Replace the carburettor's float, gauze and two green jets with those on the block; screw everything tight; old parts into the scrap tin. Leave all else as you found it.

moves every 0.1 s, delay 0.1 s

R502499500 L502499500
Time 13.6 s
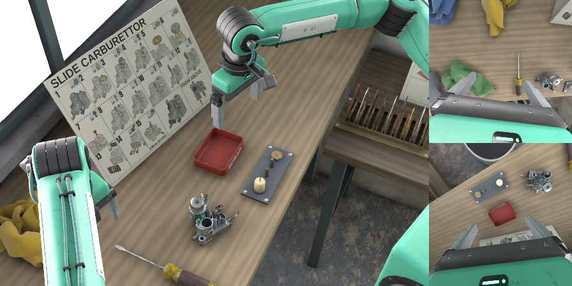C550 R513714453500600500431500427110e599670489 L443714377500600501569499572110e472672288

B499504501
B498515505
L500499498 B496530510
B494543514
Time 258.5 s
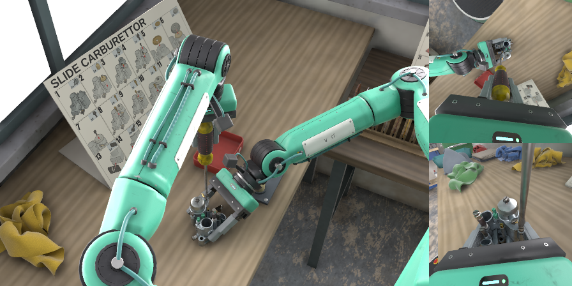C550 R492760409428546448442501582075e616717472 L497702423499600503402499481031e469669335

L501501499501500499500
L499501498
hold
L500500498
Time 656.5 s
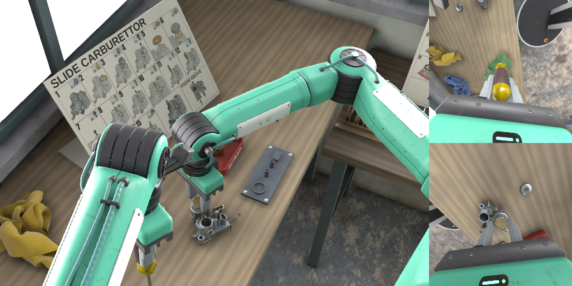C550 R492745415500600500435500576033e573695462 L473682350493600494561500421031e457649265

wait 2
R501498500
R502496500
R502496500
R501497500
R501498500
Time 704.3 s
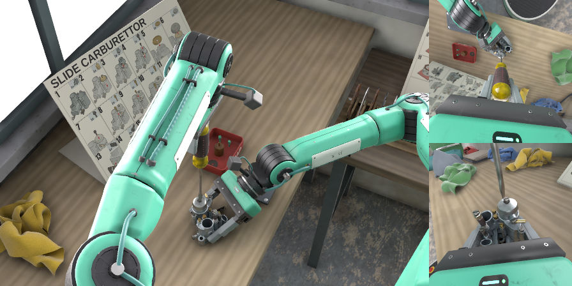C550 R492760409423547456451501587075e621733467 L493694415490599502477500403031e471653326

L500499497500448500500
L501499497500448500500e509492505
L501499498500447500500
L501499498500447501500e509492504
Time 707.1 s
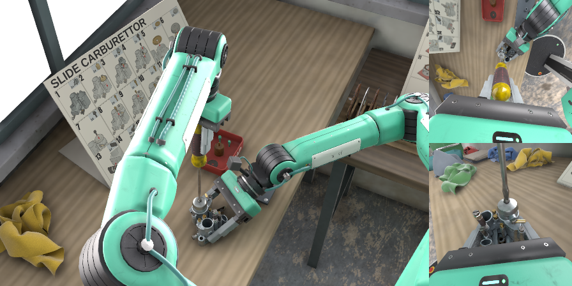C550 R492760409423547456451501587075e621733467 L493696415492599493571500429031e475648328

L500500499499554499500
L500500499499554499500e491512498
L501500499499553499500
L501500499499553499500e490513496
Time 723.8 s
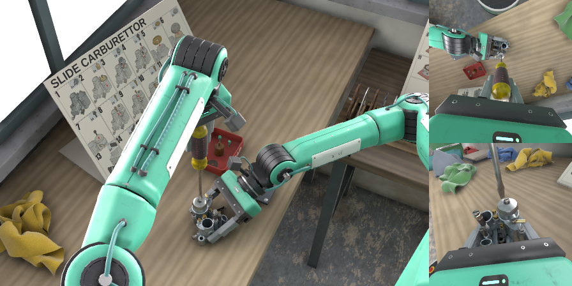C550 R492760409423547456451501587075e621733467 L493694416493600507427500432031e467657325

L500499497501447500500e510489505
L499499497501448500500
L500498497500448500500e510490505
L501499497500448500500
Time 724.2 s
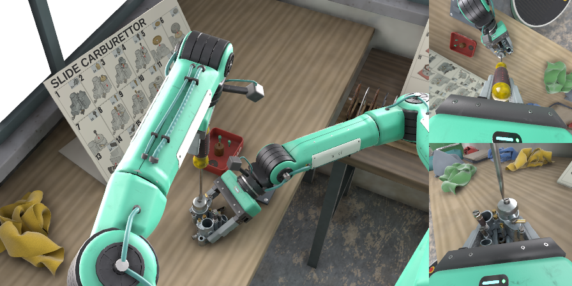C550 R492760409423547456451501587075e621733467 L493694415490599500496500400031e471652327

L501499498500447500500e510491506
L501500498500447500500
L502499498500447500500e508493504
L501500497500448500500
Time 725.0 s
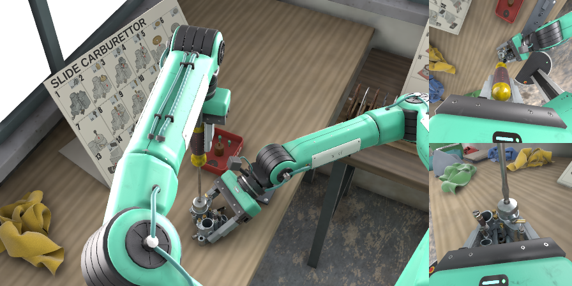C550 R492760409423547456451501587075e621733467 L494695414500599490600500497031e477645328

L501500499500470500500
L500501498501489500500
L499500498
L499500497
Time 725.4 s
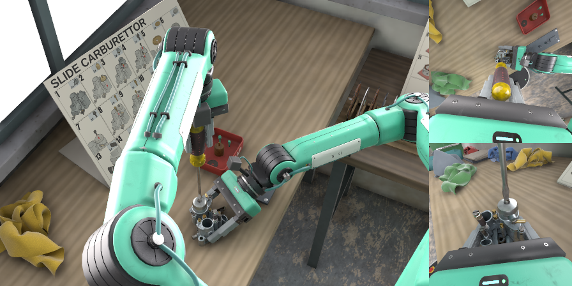C550 R492760409423547456451501587075e621733467 L494695414504599491594499534031e477644327

L498500497
L498500497
L499501498
L501502499
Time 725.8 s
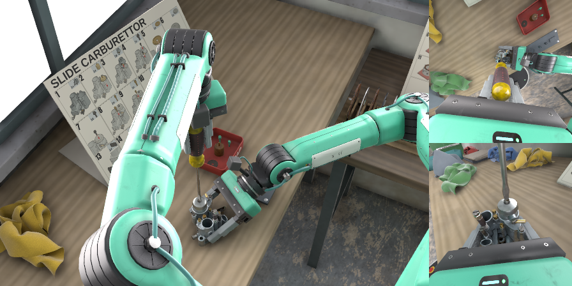C550 R492760409423547456451501587075e621733467 L493696414504600491594499534031e477644326

L501501499499500501500
hold
hold
hold
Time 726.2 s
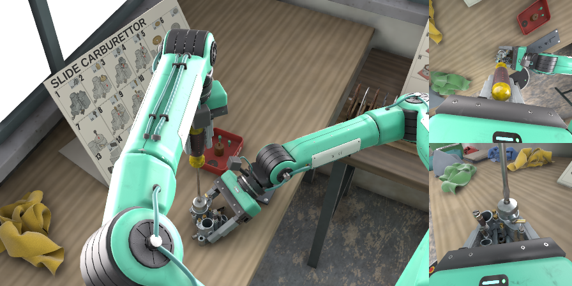C550 R492760409423547456451501587075e621733467 L494696414504600491594500534031e477644327

L500500498500523500500e501503504
L500500499499545500500
L500500499499553500500e497510506
L499500499500553500500
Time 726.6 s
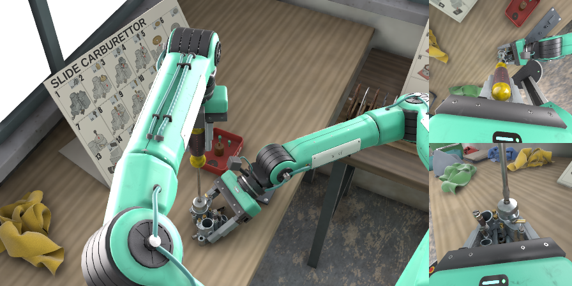C550 R492760409423547456451501587075e621733467 L493696414498599490598500482031e477646328

L499500499500554499500e494510502
L499500499499554499500
L500500499499554499500e492511500
L500500499499553499500
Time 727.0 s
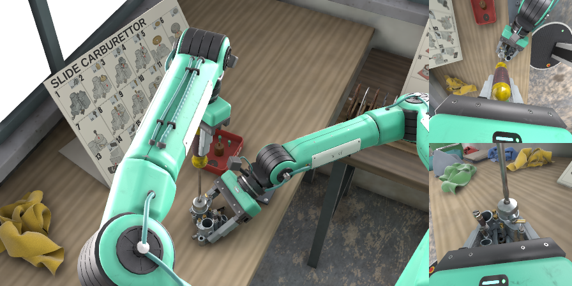C550 R492760409423547456451501587075e621733467 L493696415490599495555501416031e474650328

L501500499499553499500e491511498
L501500499499554499500
L501500499498554499500e491513497
L501500499498553499500
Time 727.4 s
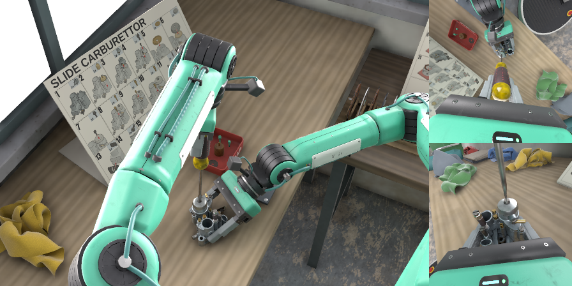C550 R492760409423547456451501587075e621733467 L493696415488599503477501403031e469654326

L502500499498553499500e491514498
L501500498498554499500
L501500498498554499500e492515500
L501500498498549499500
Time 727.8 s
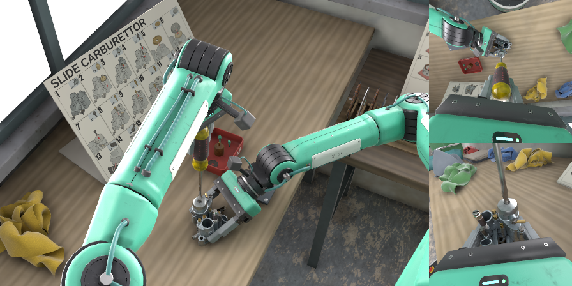C550 R492760409423547456451501587075e621733467 L493696416494599511414500449031e465660324

L501497497498527500500
L500494497498501500500
L500494498499475500500e507490503
L500496498499456501500e510486505
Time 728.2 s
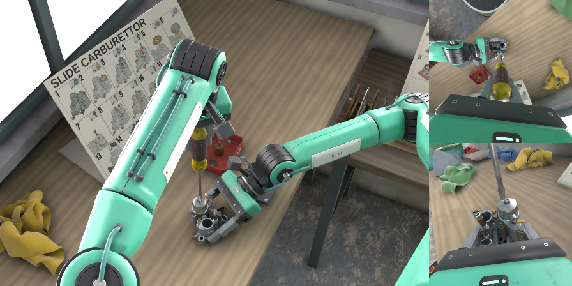C550 R492760409423547456451501587075e621733467 L493695415495599509410500456031e465660324

L499498498500449501500e509487504
L499499498501448500500
L499499497501448500500e509489504
L499498497500448500500
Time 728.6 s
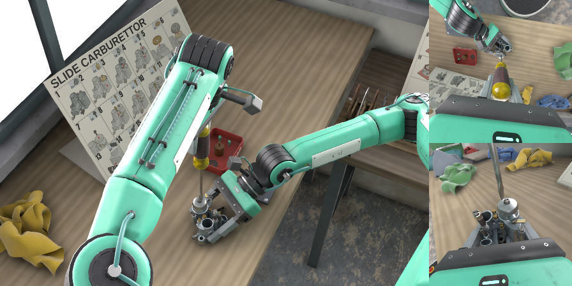C550 R492760409423547456451501587075e621733467 L493695415490599503467500406031e469654326

L501498497500447500500e511489506
L501499498500447500500
L500499497501448500500e509492505
L501500497501448500500
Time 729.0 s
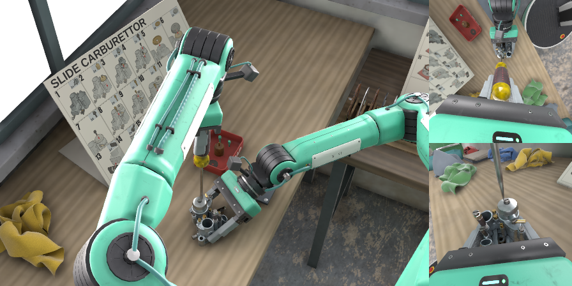C550 R492760409423547456451501587075e621733467 L493695415491599495544500410031e473650328

L502499498500447500500e509493504
L502500498500447500500
L501500498500448500500e506493502
L501500498500448500500
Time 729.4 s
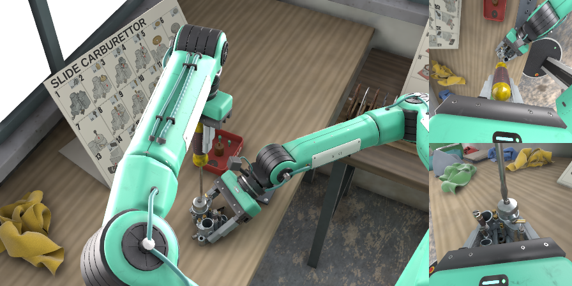C550 R492760409423547456451501587075e621733467 L493695414497599490595499468031e476646328

L501499499501447500500e505493499
L502500499501451501500
L501500498500469500500
L500501498
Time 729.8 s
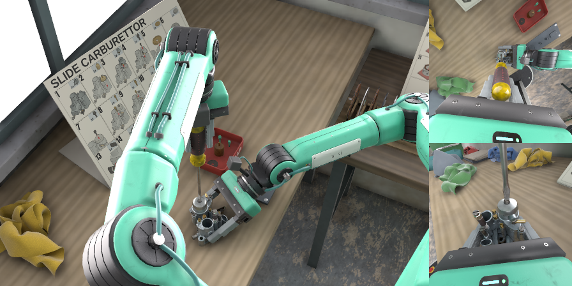C550 R492760409423547456451501587075e621733467 L494695414504599490594500533031e478644327

hold
L499500497
L498500496
hold
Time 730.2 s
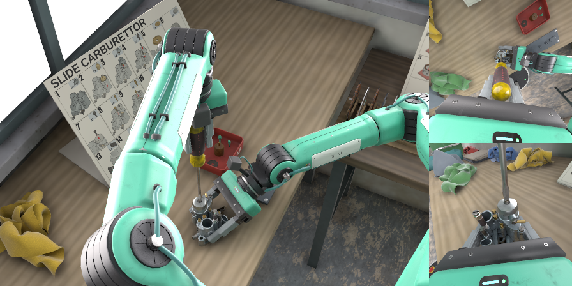C550 R492760409423547456451501587075e621733467 L494695414504600491594499534031e477644327

L499501498
L501501499
L501501499
hold
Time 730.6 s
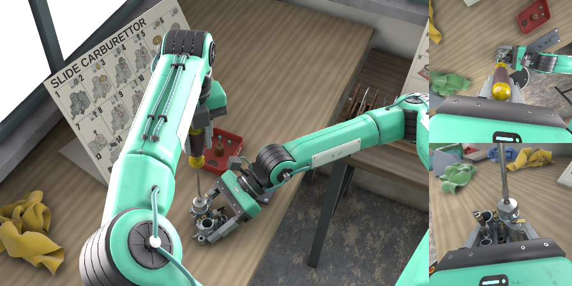C550 R492760409423547456451501587075e621733467 L494696414504599491594499534031e477644327

hold
L500500499500522500500e500503504
L499500499500545500500
L500500499500553500500e497510506
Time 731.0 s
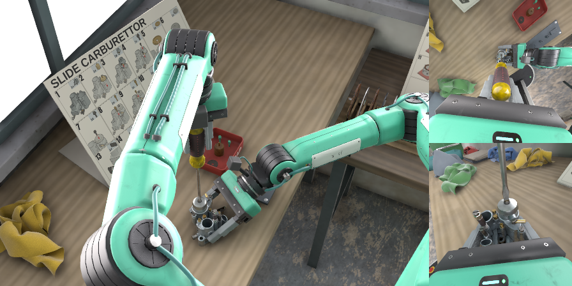C550 R492760409423547456451501587075e621733467 L493696414500599490600500502031e477645328

L499500499500553500500
L500500499500554499500e494510502
L499500499500554499500
L500500499500554499500e492511500
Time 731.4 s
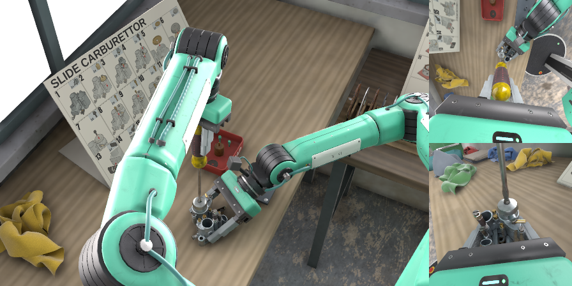C550 R492760409423547456451501587075e621733467 L493696414491599493570501429031e474649328

L500500500499553498500
L501500500499553499500e491512499
L501500499499554499500
L501500499499554498500e490513497
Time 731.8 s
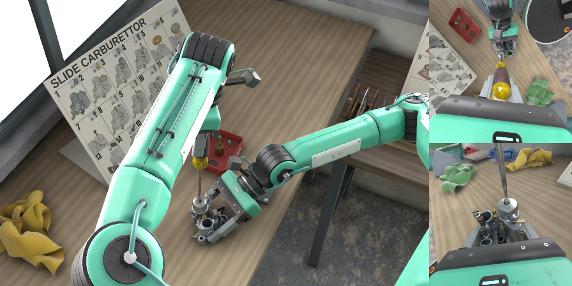C550 R492760409423547456451501587075e621733467 L493696415488599501497501400031e470653326

L501500499498553498500
L502500499498553499500e491514499
L502500498498554499500
L502500498498554499500e492516500
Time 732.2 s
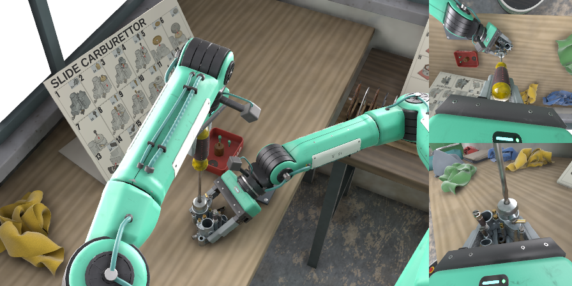C550 R492760409423547456451500587075e621733467 L493696416492599509426500433031e466658324

L501500498498549499500
L500497498498527500500
L500494498499501500500
L500494498499475500500e507488503
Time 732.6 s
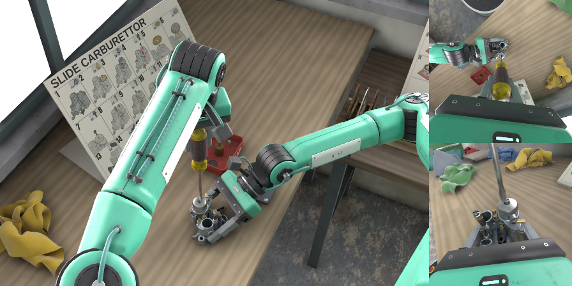C550 R492760409423547456451501587075e621733467 L493695416497599510405500468031e464662324

L499496498499456501500e509485502
L499498498500449501500e509487503
L500499498501448501500
L500498497501448500500e509489504
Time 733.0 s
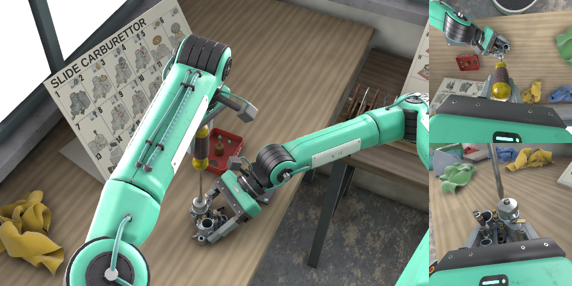C550 R492760409423547456451501587075e621733467 L493695415491599505449500414031e468656326

L499498497500447500500
L500499497500447500500e511490506
L501499497500448500500
L500499497500448500500e509491505
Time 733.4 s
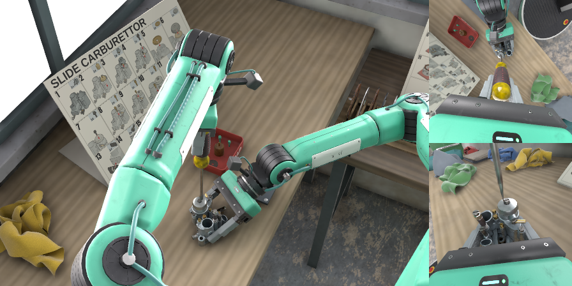C550 R492760409423547456451501587075e621733467 L493695415490599497526500403031e472651327

L500499498500448500500
L502499498500447501500e509493504
L502500498501447500500
L502500498501448500500e505494501
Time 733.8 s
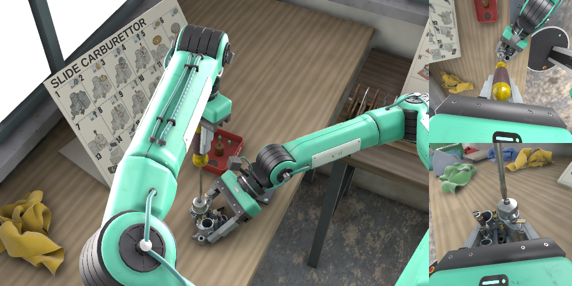C550 R492760409423547456451501587075e621733467 L493695414495599491587500451031e476648329

L501500498500448500500
L502500498500447500500e505493499
L501500499501451500500
L501500499501470500500
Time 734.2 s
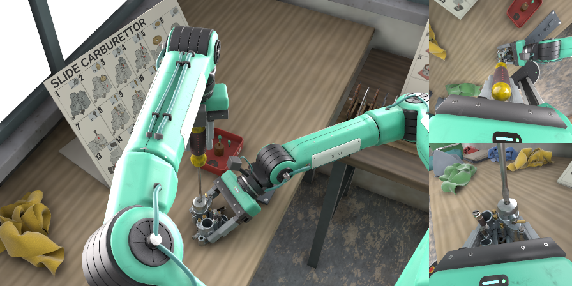C550 R492760409423547456451501587075e621733467 L494695414503599490597500525031e477644328

L500501498500490500500
hold
L498500497
L498500496
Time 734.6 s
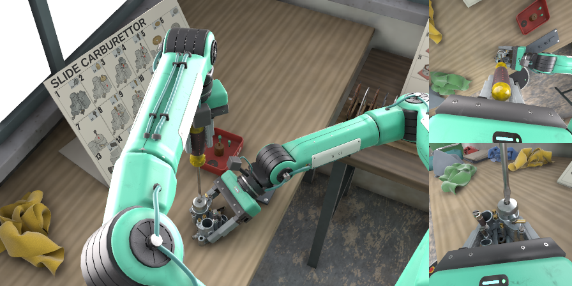C550 R492760409423547456451501587075e621733467 L494696414504600491594499533031e477644327

L498500496
L500500498
L501501499
hold
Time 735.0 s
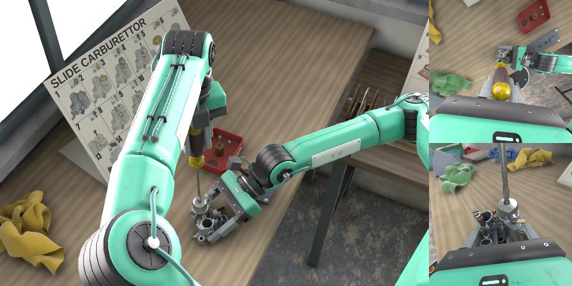C550 R492760409423547456451501587075e621733467 L494696414504599491594499533031e477644327

hold
L500500498500499500500
hold
hold
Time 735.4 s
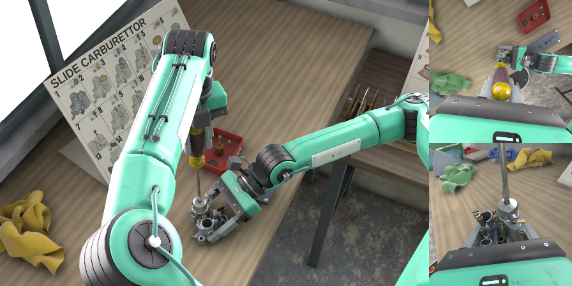C550 R492760409423547456451501587075e621733467 L494696414504600491594499534031e477644327

L500500499499523500500e502503505
L499500499499545500500
L499500499500553500500e497510506
L499500499500554500500
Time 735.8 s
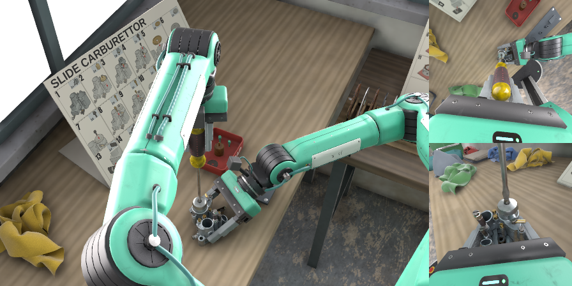C550 R492760409423547456451501587075e621733467 L493696414498599490598500482031e476646328

L500500499500554500500e494510502
L500500499499554499500
L500500499499554499500e492511499
L500500499499553498500
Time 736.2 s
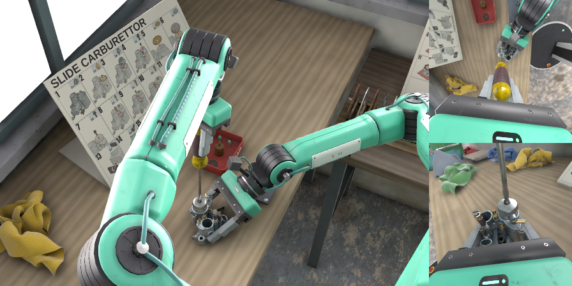C550 R492760409423547456451501587075e621733467 L493696415490599495555501416031e474650328

L500500499499553498500e491511498
L501500500498554499500
L502500499498554499500e491513499
L502500499498554498500
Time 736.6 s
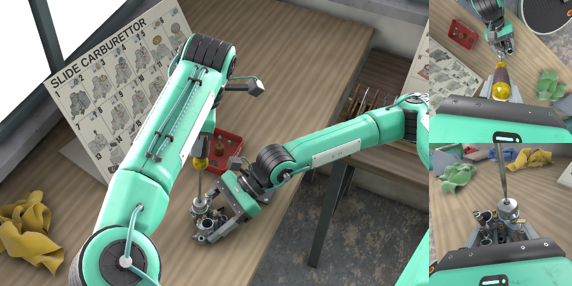C550 R492760409423547456451501587075e621733467 L493696415488599503478501402031e469654326

L501500498498554498500e490515497
L502500498498553499500
L502500498497553499500e492516500
L502500498497550499500
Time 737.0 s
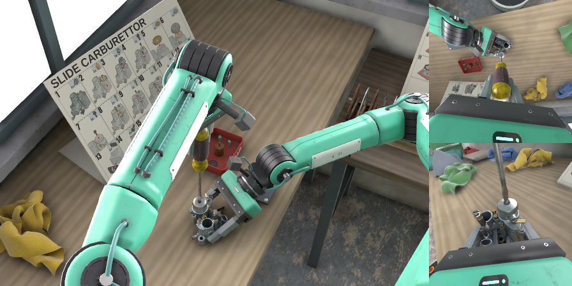C550 R492760409423547456451500587075e621733467 L493696416493599511414500448031e465660324

L500497498498528499500
L499494498499501500500
L499494497499474501500e507488502
L500496498500456501500e509484502
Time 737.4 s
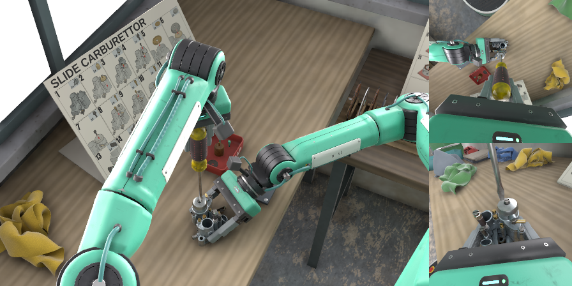C550 R492760409423547456451501587075e621733467 L493695415495599509411500455031e465660325

L500497498501449501500e509486503
L499499498500448500500
L499499497500448500500e510489506
L499499497500448500500
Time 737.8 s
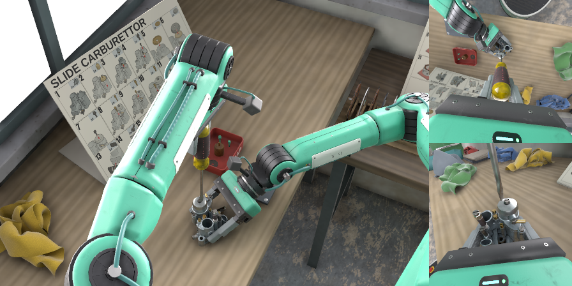C550 R492760409423547456451501587075e621733467 L493695415490599503468499405031e469654326

L501498497501448500500e510490505
L501499497500448501500
L501499497500447501500e510492506
L501500498500447500500e509492505
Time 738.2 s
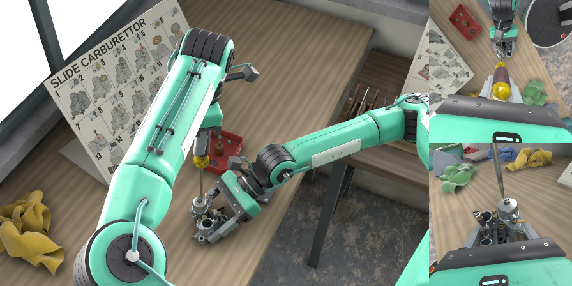C550 R492760409423547456451501587075e621733467 L493695414490599495544500410031e473650328

L501499498501448500500
L501499498501448500500e506494502
L501500498501447500500
L502500498500448500500e506494500
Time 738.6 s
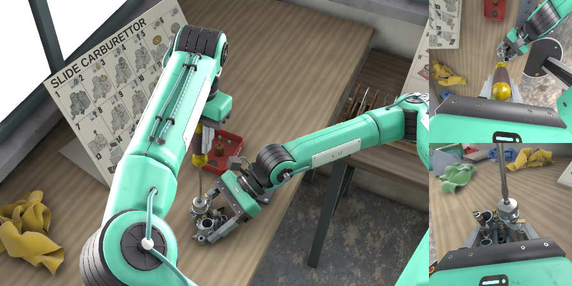C550 R492760409423547456451501587075e621733467 L493695414497599490595500468031e476647328

L502500498500448500500
L502499499501451500500e504493498
L501500499501469500500
L500501498
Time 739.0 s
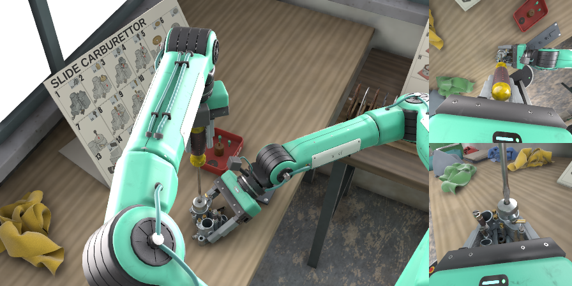C550 R492760409423547456451501587075e621733467 L494696414504599491595500533031e478643327

hold
L498500497500500500500
L498500496
L498500496
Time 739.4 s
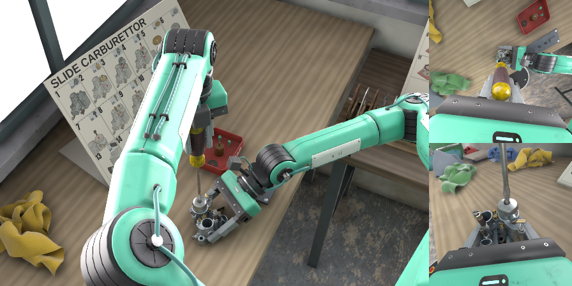C550 R492760409423547456451501587075e621733467 L494696414504600491594499534031e477644326

L499501498
L501502499
hold
hold
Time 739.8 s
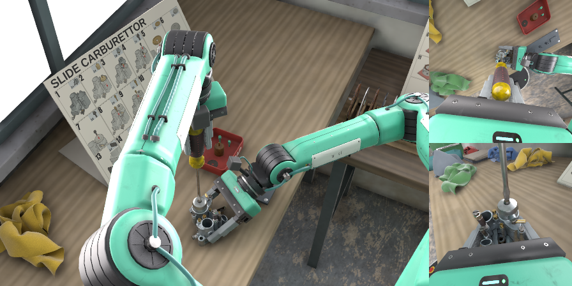C550 R492760409423547456451501587075e621733467 L494696414504600491594499534031e477644327

hold
L500500499499520500500
L499500499499539500500e499509507
L499500499499546500500
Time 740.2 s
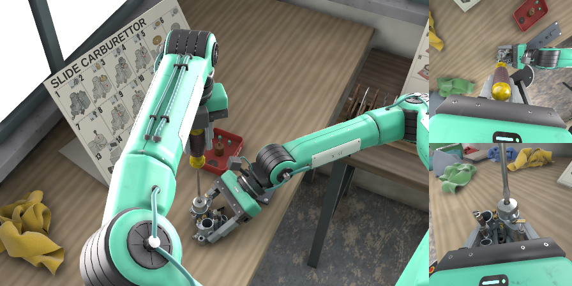C550 R492760409423547456451501587075e621733467 L493696414501599490600500506031e477645328

L500500499500547500500e497508504
L500500499500547499500
L500500499499547499500e495509502
L500500499499547499500
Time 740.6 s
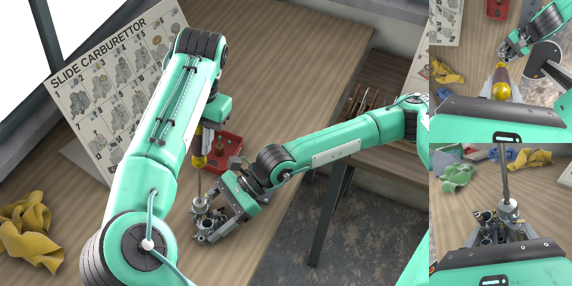C550 R492760409423547456451501587075e621733467 L493696414493599492580501440031e475648328

L500500499499544499500
L500500498499532498500e495507500
L501500498499521498500
L502500498499515499500
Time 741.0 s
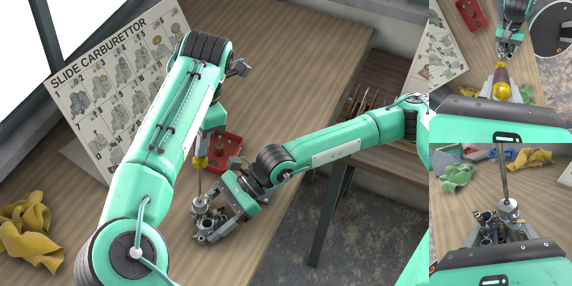C550 R492760409423547456451501587075e621733467 L492696415489599496541501409031e473650327

L502500498499514499500
L501500498499513498500
L501500498499513498500
L501500498499513498500
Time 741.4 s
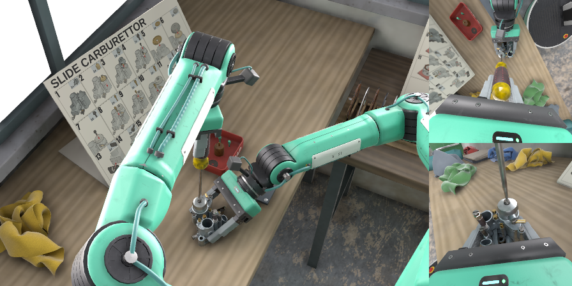C550 R492760409423547456451501587075e621733467 L493696415488599499522501402031e472652327

L501500498499514498500
L501500498499514498500e499502501
L501500498498513498500
L502500498498513499500
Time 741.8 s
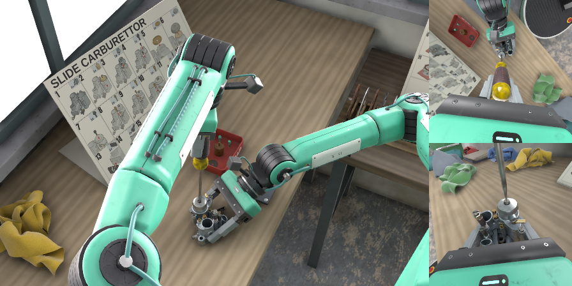C550 R492760409423547456451500587075e621733467 L492696415488599501501501400031e471652326

L502500498498514499500
L501500498498514498500
L501500498498513498500
L501500497498513498500
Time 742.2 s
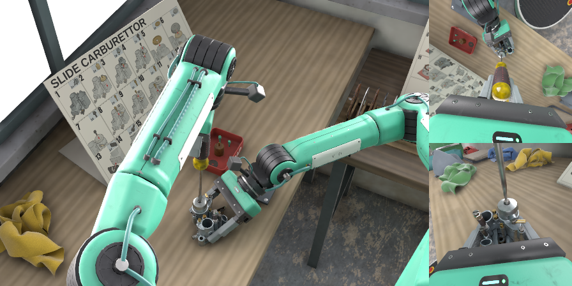C550 R492760409423547456451501587075e621733467 L493696415488599503480501402031e469654326

L502500497498514499500
L501500497498514499500
L501500498498514498500
L501500498498514498500e499503501
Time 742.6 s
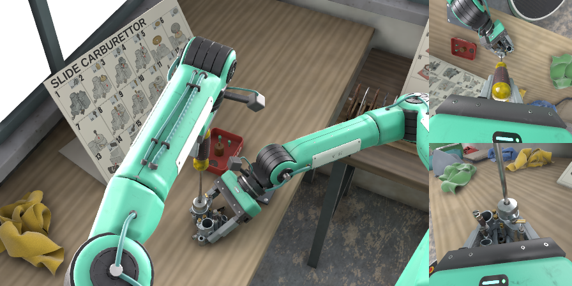C550 R492760409423547456451501587075e621733467 L493696415489599506461501408031e468656325

L501500497498513499500
L502500497498510499500
L501500497498507499500
L501500497498505499500
